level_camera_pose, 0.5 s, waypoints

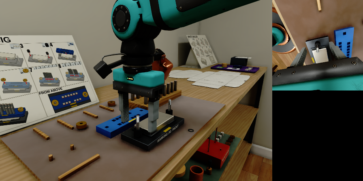R 2 191 400, 0 100 0, -77 0 64, 72. Camera 258, 0 28 96, 100 1 0
R501548350500600500423500564072

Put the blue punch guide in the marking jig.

R494534368500600500423500564072
